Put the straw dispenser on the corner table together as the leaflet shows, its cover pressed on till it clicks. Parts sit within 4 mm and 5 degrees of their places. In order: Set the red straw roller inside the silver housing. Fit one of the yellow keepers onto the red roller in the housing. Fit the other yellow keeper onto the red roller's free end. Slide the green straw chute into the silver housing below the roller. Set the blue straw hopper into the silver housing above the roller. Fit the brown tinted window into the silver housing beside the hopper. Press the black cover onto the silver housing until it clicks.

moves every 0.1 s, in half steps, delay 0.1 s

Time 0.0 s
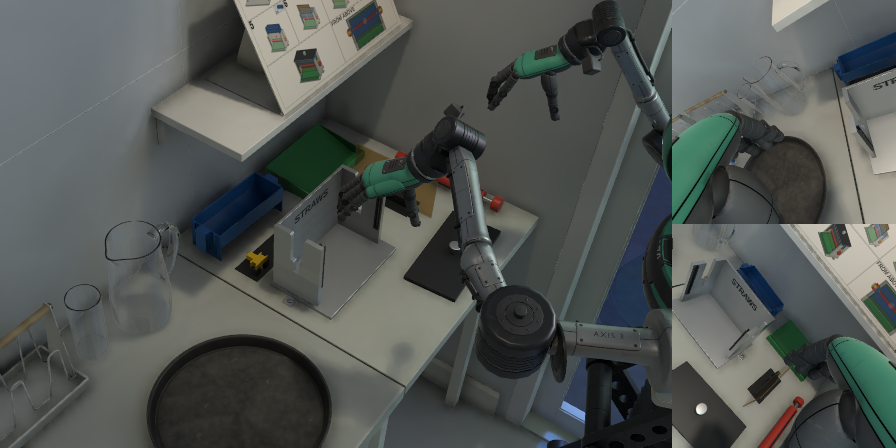C543 R601738582500600501403500524096t515488623i521606624m504606625r487607622l472604602e678755583 L532749516500600500597500476096t515512623i521394624m504394625r487393622l472396602e569713425

hold
B502501499
B507502498
B515504496
B522507494
B528509492
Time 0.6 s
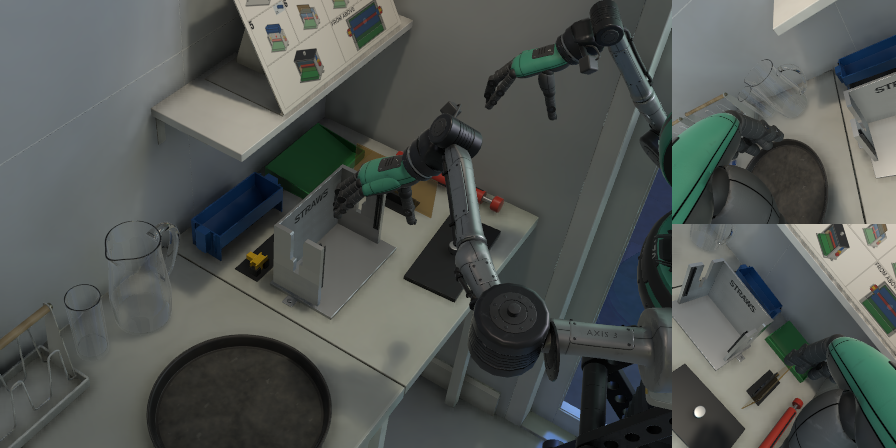C543 R598738583500600501403500525096t515488623i521606624m504606625r487607622l472604602e674755582 L528749517500600500597500475096t515512623i521394624m504394625r487393622l472396602e562713426

B533510491
B538511489
B540512488
B541512488
B541512488
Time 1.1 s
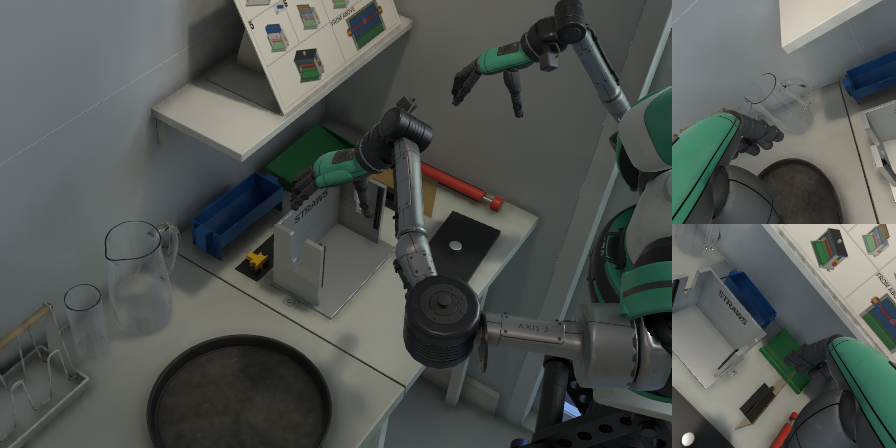C543 R583738584500600501404500529096t515488623i521606624m504606625r487607622l472604602e661755581 L510749521500600500596500472096t515512623i521394624m504394625r487393622l472396602e545713428

B540512489
B536511490
B532510491
B526508492
B520506494
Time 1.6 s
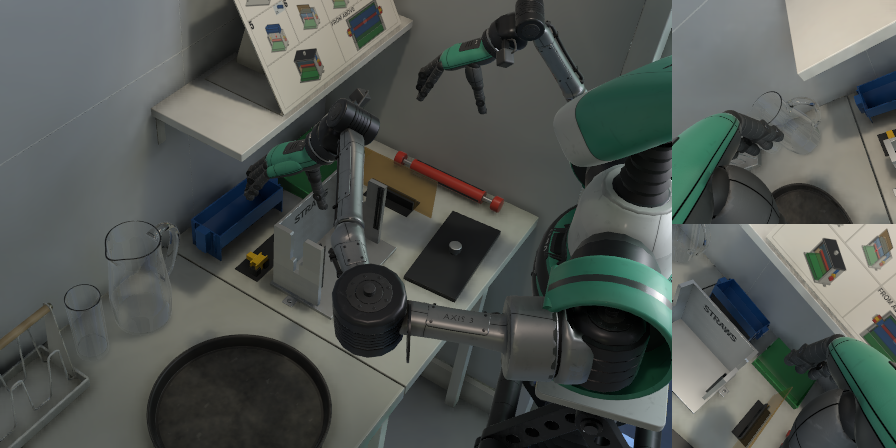C543 R567738586501600501405500532096t515488623i521606624m504606625r487607622l472604602e645755580 L492749525501600500595499468096t515512623i521394624m504394625r487393622l472396602e523713432

B512504497
hold
R506498499
hold
L503498499
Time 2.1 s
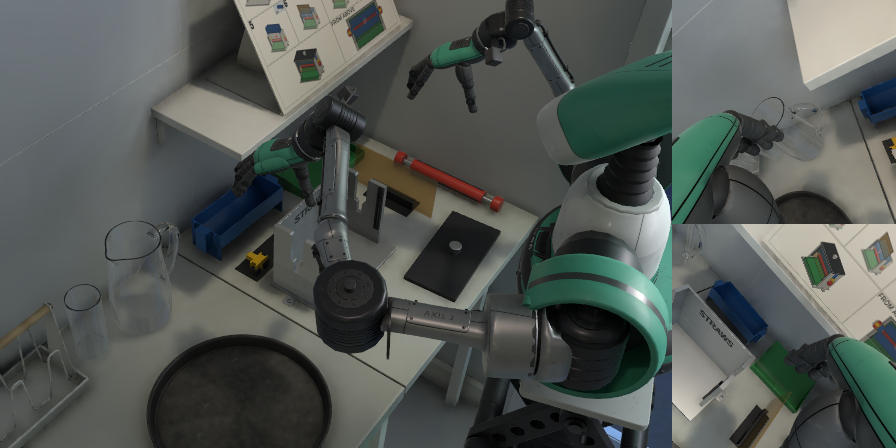C543 R564738587500600501406500533096t515488623i521606624m504606625r487607622l472604602e640755580 L489749526500600500595500467096t515512623i521394624m504394625r487393622l472396602e517713433

hold
hold
hold
hold
hold
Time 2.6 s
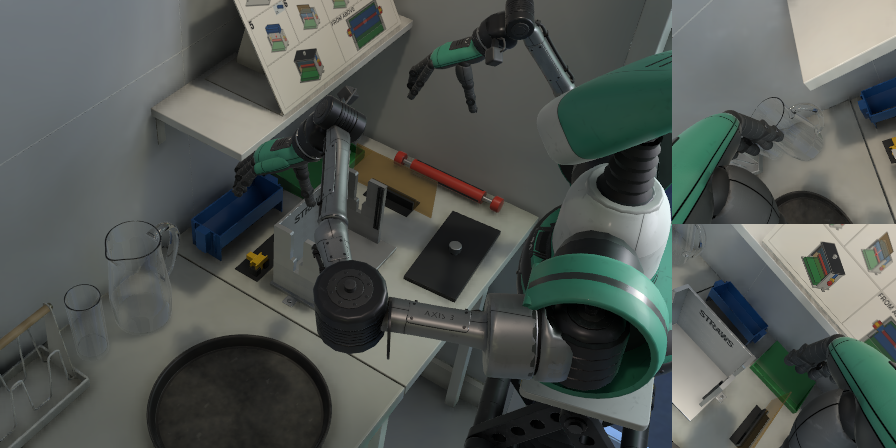C543 R564738587500600501406500533096t515488623i521606624m504606625r487607622l472604602e640755580 L488749526500600500595500468096t515512623i521394624m504394625r487393622l472396602e517713433

R500504500 L500504500
R500516500e497518501 L500518500e497500498
R498532499e493534500 L498534499e492508497
R498546499e493550500 L500548500e491524496
R499552502500500500500e495554497 L499552502e491530499
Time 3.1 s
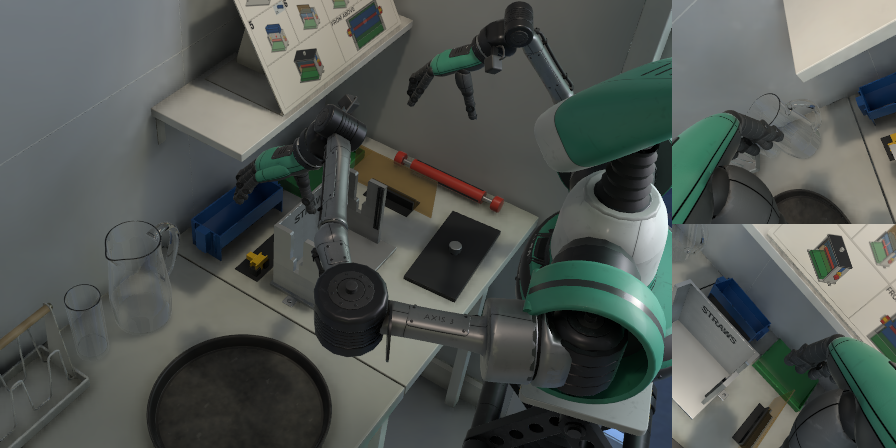C543 R564744586501600501406500533096t515488623i521606624m504606625r487607622l472604602e640761579 L489756526500600500595500468096t515512623i521394624m504394625r487393622l472396602e516715433

R499556502e494558494 L500556500e489536498
R500550500e493554496 L498550499e489538498
R500544500e493548500 L500544500498500499500e490536501
R500544500e492548502 L500544500e490538501
R500544500e492550502 L500544500e488540500
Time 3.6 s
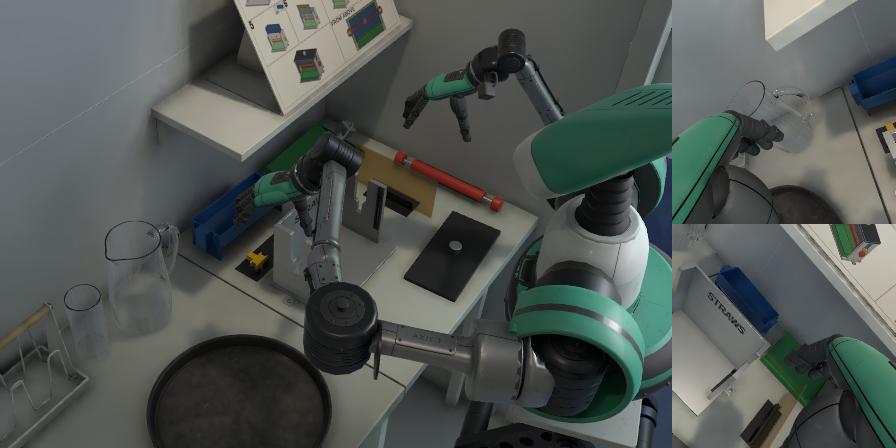C543 R563757587501600500406500533096t515488623i521606624m504606625r487607622l472604602e639773578 L488768526501600499595499468096t515512623i521394624m504394625r487393622l472396602e514723432

R500542500e489548502 L500542500e488538497
R501542498e489548502 L501540498e487536498
R501540498e488548504 L501538498e487536498
R501530498e483544511 L501530498e487534498
R502516501e486528510 L502514501502500501500e491518499
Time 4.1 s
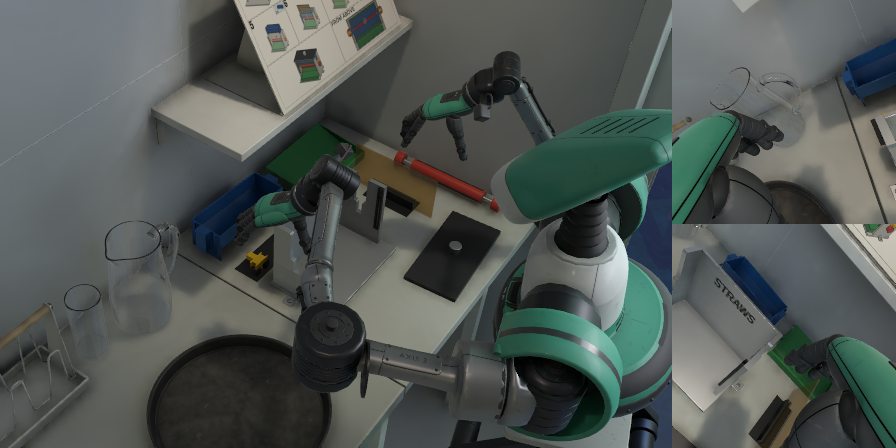C543 R563768587501600500406500533096t515488623i521606624m504606625r487607622l472604602e637786579 L488779526501600499595499468096t515512623i521394624m504394625r487393622l472396602e510733432

R503504499 Le497500498
hold
L504500498
hold
hold
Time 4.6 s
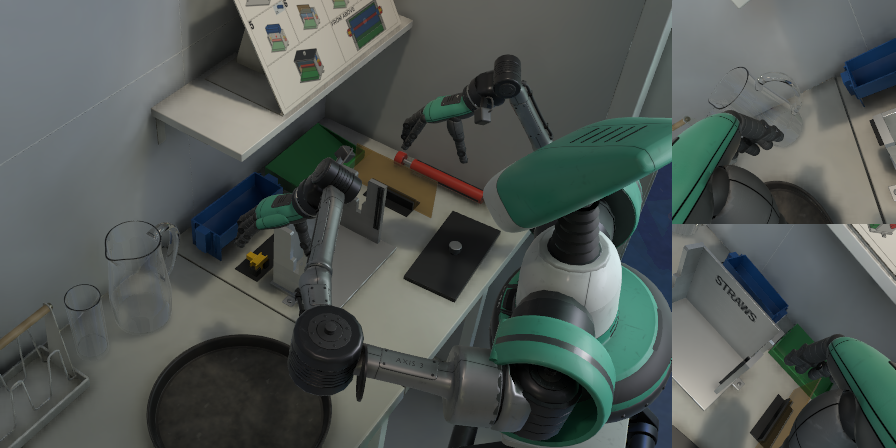C543 R564769586500600501406500533096t515488623i521606624m504606625r487607622l472604602e635789580 L489780526500600500595500468096t515512623i521394624m504394625r487393622l472396602e509735432

R501510513500506500500t500505501i500495501m500495500r500495500l500497502e519496496
R504522527498512499500e539492492
R509540552497522498500t500504501m500495500r500496500l500497502e559486486
R512554570497530498500m500498500e569482483
R514564581498536496500e555490479
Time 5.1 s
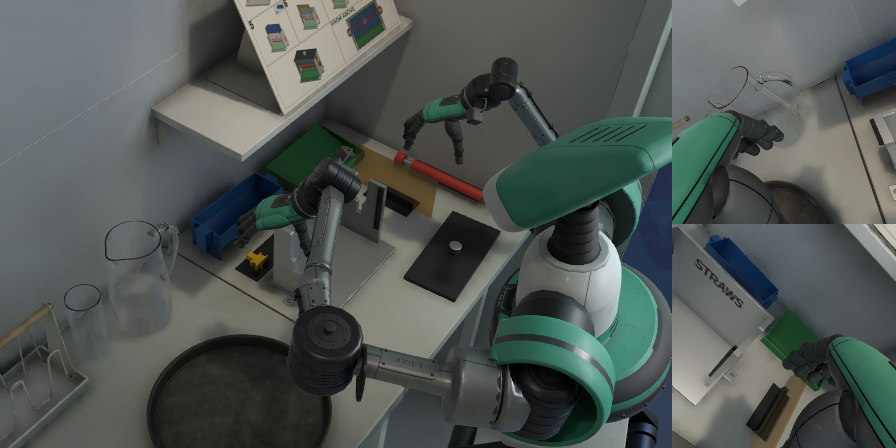C543 R565775594502600498410502543093t515493624i521601625m504601625r488602622l472601604e642788579 L489780526500600500595500468096t515512623i521394624m504394625r487393622l472396602e509735432

R515568586498538496500e533504476
R514568584498538499500e518512476
R517568576498540499500 L498502499
R519564565498540499500
R520560556500540500500
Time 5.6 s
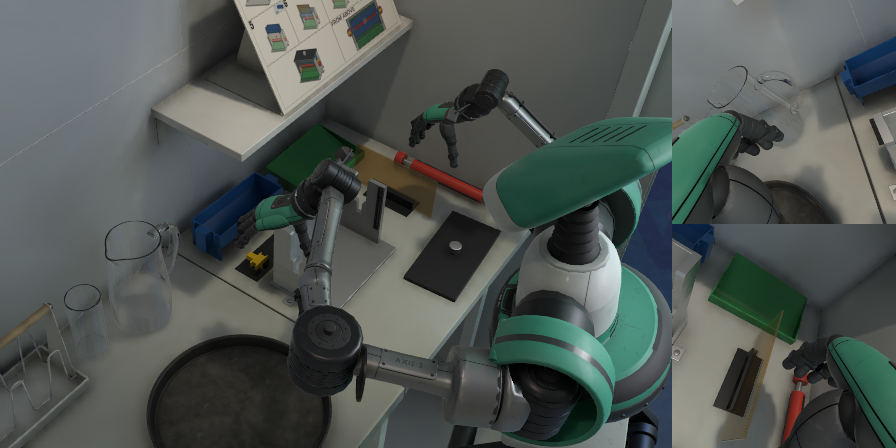C543 R569792615503600494430506571093t515493624i521601625m504601625r488601622l472601604e651788573 L489780526500600500595500468096t515512623i521394624m504394625r487393622l472396602e509735432

R521558545500538500500
R521554533500538500500
R523552523503540499500
R526548515504540501500
R527546503504538501500
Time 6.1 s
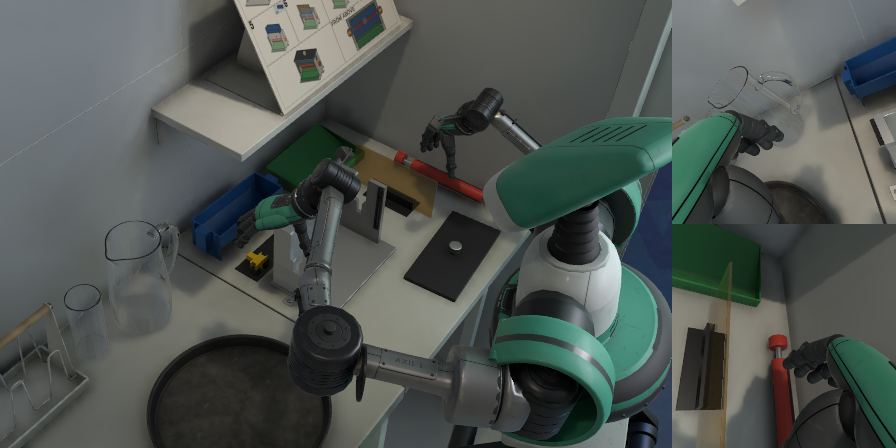C543 R575808625500600494462506592093t515493624i521601625m504601625r488601622l472601604e653793566 L488780526500600500595500468096t515512623i521394624m504394625r487393622l472396602e509735432

R526542498504538501500
R524538497504538501500e507512476
R522534500503538499500
R518530502503538499500
R513526506504538498500
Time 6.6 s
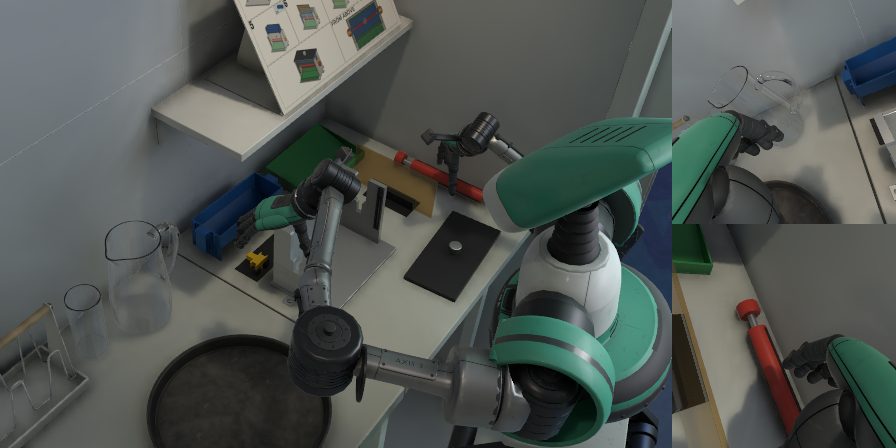C543 R581818625498600497496503600093t515493624i521601625m504601625r488601622l472601604e653797560 L489780526500600500595500468096t515512623i521394624m504394625r487393622l472396602e509735432

R509518508504538498500
R502512511504538498500
R496508517504538498500
R493502522504538498500
R489500524504538498500e445510521
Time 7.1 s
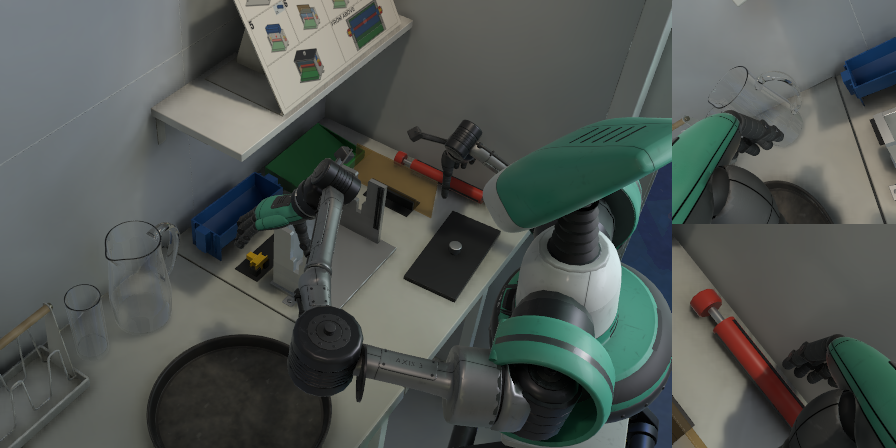C543 R582821629499600501531499595093t515493624i521601625m504601625r488601622l472601604e645800563 L489780526500600500595500468096t515512623i521394624m504394625r487393622l472396602e509735432

R489502524502538497500
R490504519502534497500
R492508516504526498500
R495512511503516499500
R497516508500510500500
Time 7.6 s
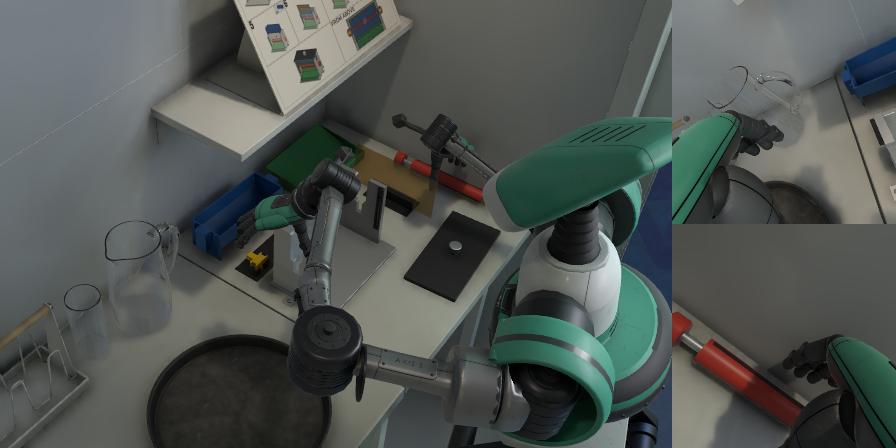C543 R579822633502600503554496584093t515493624i521601625m504601625r488601622l472601604e635801566 L488780526500600500595500468096t515512623i521394624m504394625r487393622l472396602e509735432

hold
R500504500
hold
hold
R501512496
R502524494
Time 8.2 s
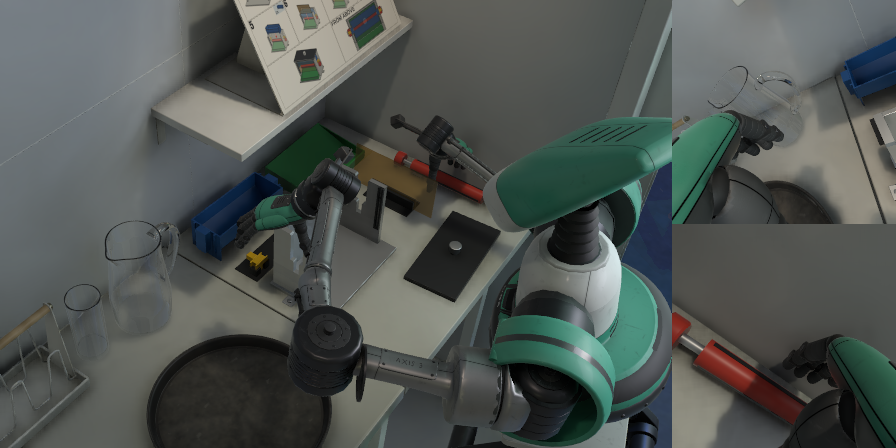C543 R579825634502600503557496582093t515493624i521601625m504601625r488601622l472601604e633802566 L489780526500600500595500468096t515512623i521394624m504394625r487393622l472396602e509735432

R503534495
R501534498
R500530500
R500522500t500502500i500497500m500497500r500497500l500498501
Rt500504501i500497501m500499500r500495500l500497502
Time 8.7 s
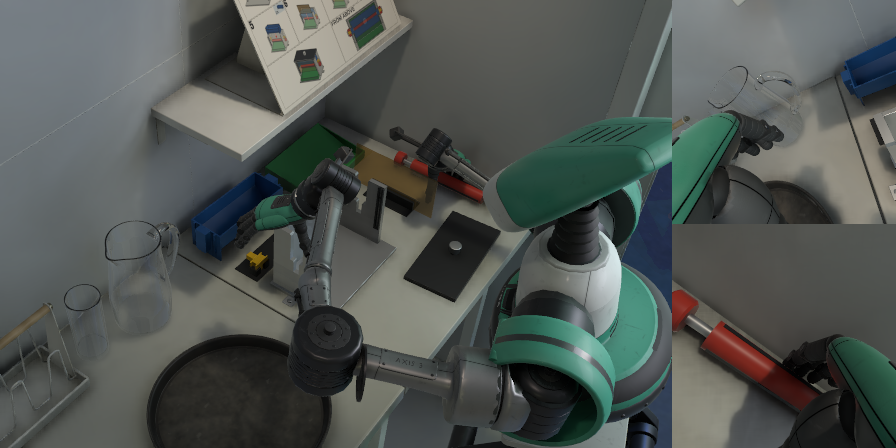C543 R579832633502600503557497582092t515493624i521600625m504600625r488601622l472601604e634803563 L489780526500600500595500468096t515512623i521394624m504394625r487393622l472396602e509735432

R502502501t500516502i500492501m500496500r500494500l501495502
Rt501529501i500485502m500492500r500495500
R502500501501502498500t501530499i499484501m500491500
R502500504t502529495i499484500m500490500r500497500l499500500
Rt502524492i500482497m500486499r500495500l499499501
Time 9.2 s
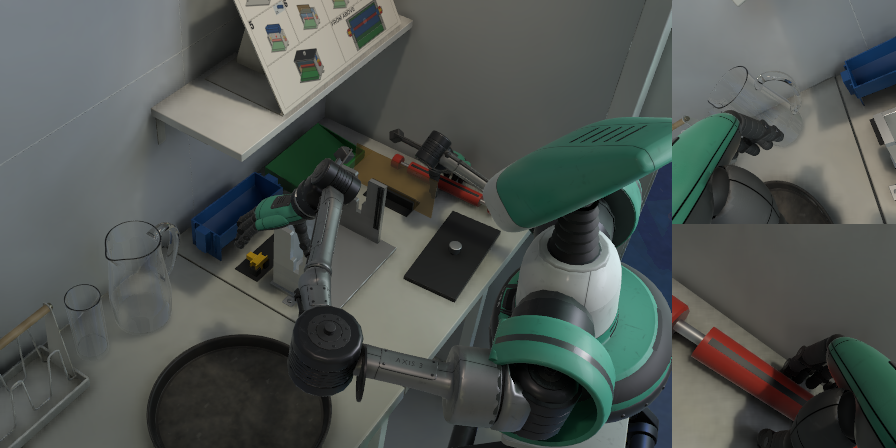C543 R580833633503600503557496582047t516525625i520583627m504591625r488594622l473592608e634804563 L489780526500600500595500468096t515512623i521394624m504394625r487393622l472396602e509735432

Rt499478500i501506498m500497500r500493500l499497501
R502500501t498479502i501500499m500492500r500485500l500492501
Rt498474501i500506499m500500501r500494500l499498500
R503500502t499493500i500501500m500499500r500497500l500497500
Ri500503500m500503500r500503500l500501500
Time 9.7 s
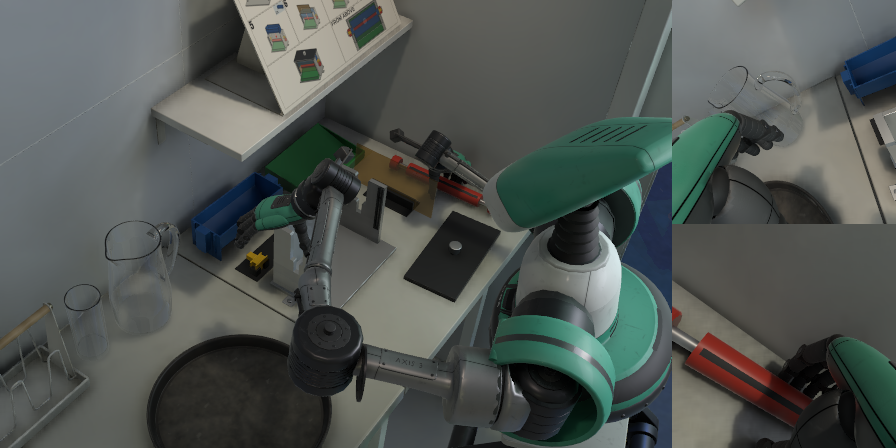C543 R580833634503600503557496582055t515510624i521580625m504580626r488581622l472586609e634803563 L489780526500600500595500468096t515512623i521394624m504394625r487393622l472396602e509735432

R502500504t500504500i500499500m500499500r500499500l500498500
Rt501506500i500497500m500498500l500498500
R502498501t500502500i500498500r500498500l500499500
R502498501t500502500i500499500r500497500l500496500
R503500502503500499500t501512498i500494499m500496499r500495500l500494500
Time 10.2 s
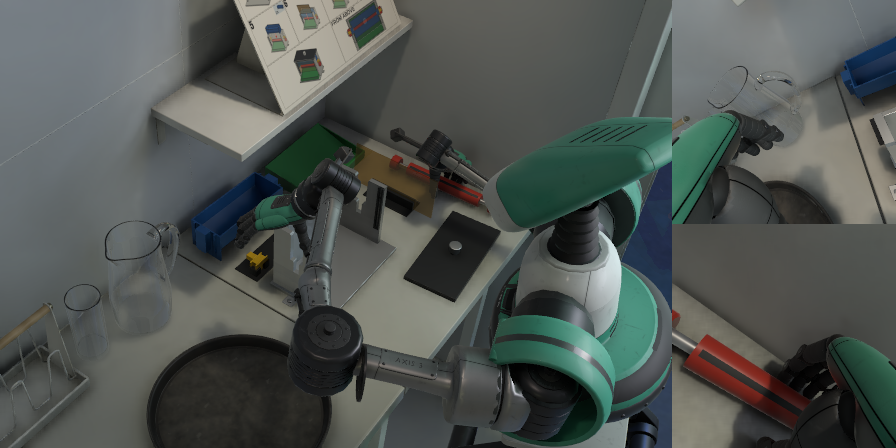C543 R581833635503600503557496582051t515514624i521580625m504580625r488580622l472583610e634803563 L489780526500600500595500468096t515512623i521394624m504394625r487393622l472396602e509735432

Rt500502500i500498500m500498500r500498500l500500499
R502500501t500503500i500495500m500495500r500495500l500497500
R501500503t499501501i500496501l500495500
R502500504t500503500m500495500r500495500
Rt500504500i500496500m500495500r500496500l500495500
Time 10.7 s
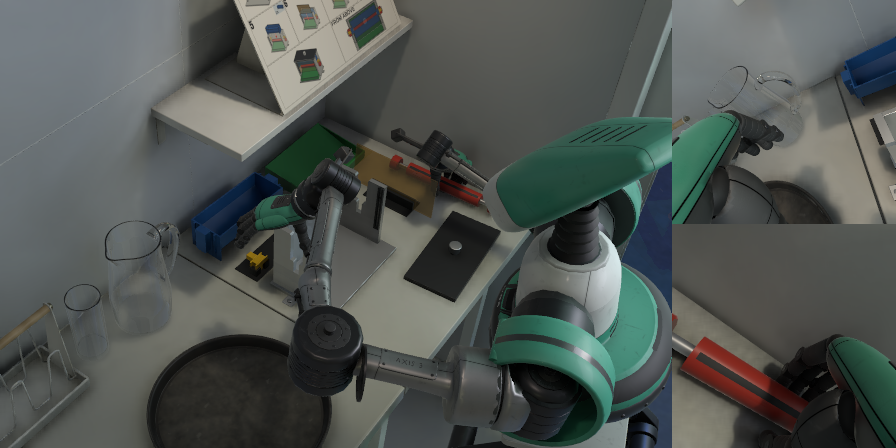C543 R581833636503600504557495582038t515520624i521573625m504574625r488574622l472576609e634803563 L489780526500600500595500468096t515512623i521394624m504394625r487393622l472396602e509735432

R502500501t500507499i500496499m500498500r500494500l500494500
R502500501t501520495i500489497m500496498
R503500502t500502500i500496500m500496500r500496500
R502498501t500496501i500502501r500499500l500497500
Rt500509498i500496499m500499500r500498499
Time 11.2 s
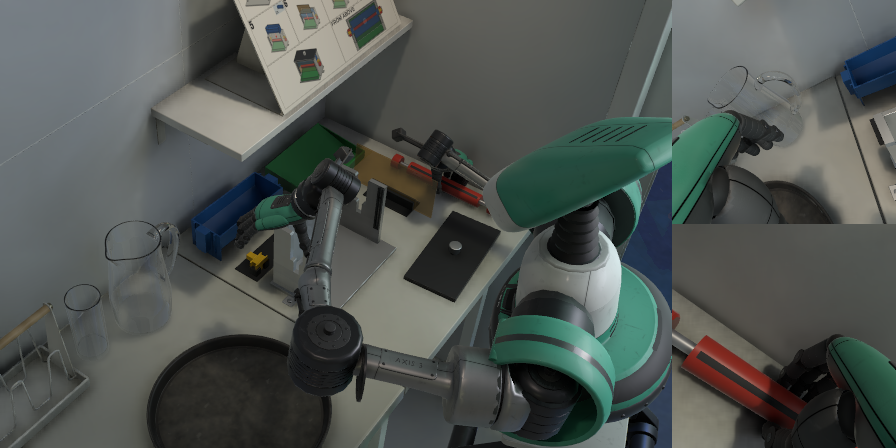C543 R581834636503600504557495582028t516526624i521568625m504568625r488569622l472569609e634803563 L488780526500600500595500468096t515512623i521394624m504394625r487393622l472396602e509735432

Rt502527491i499488496m500498498r500497499
Rt504539483i499481494m500494497r500495499
Rt503535484i499481494m500492497
Rt503534484i500478493m500490497r501494498l501499500
Rt502533485i500477492
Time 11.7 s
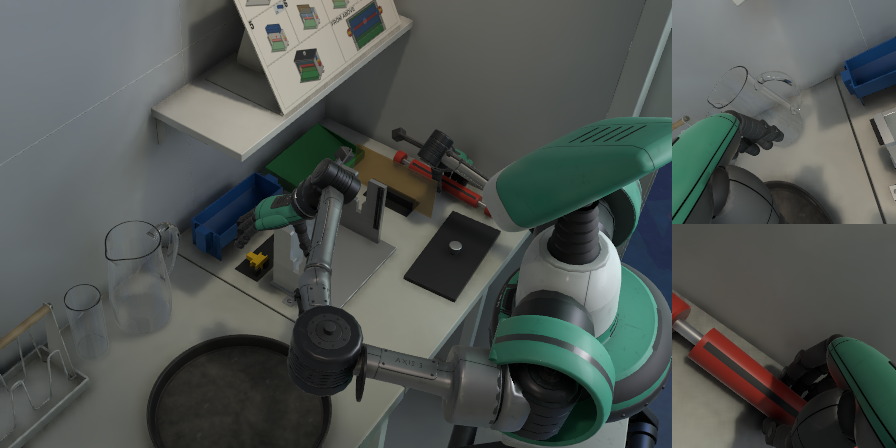C543 R581834636503600504557495582023t517531623i520569625m504569624r487568622l472567609e634803563 L488780526500600500595500468096t515512623i521394624m504394625r487393622l472396602e509735432

hold
Rt501532486i499479493r500495499l500499500
Rt500530488i499480494m501492498r500496499
Rt500528488i499481494
Rt499527489
Rt499526490i500483495m500493498
R500496500t499525490
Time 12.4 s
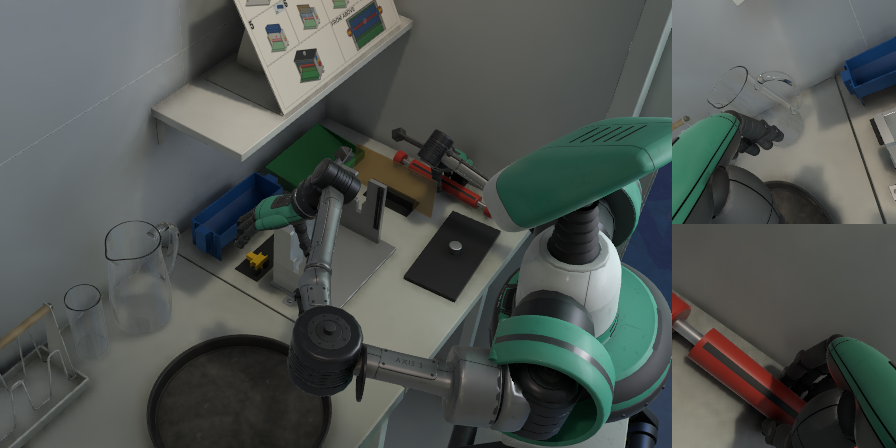C543 R581834636503600504557495582023t517530623i520569625m504568625r487568621l472566609e634803563 L488780526500600500595500468096t515512623i521394624m504394625r487393622l472396602e509735432

Rt499524491r501497499e506494506
Ri500484495
Rt498523492i500484496m501494498
Ri500485496l500499500
R500490500m500494498
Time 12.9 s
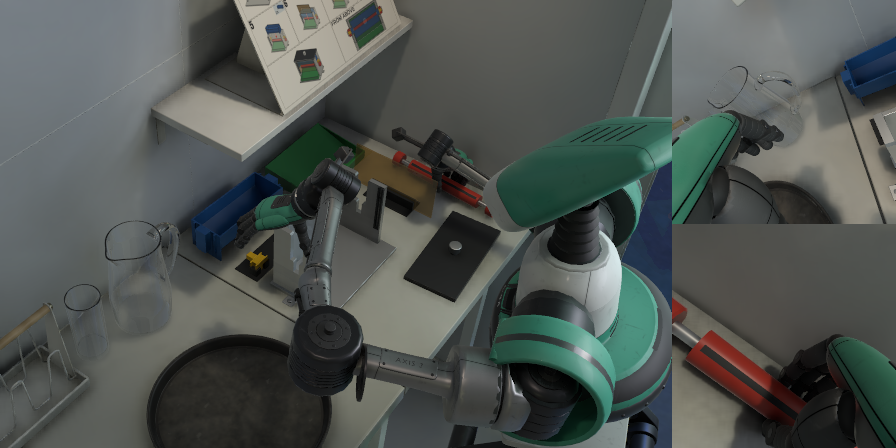C543 R581833636503600504557495582024t516529624i521568625m504568625r488568621l472566609e635802564 L489780526500600500595500468096t515512623i521394624m504394625r487393622l472396602e509735432

R500476500
R492454497503494499500
R478430493504484501500
R462412489507474500500
R451404487507468500500
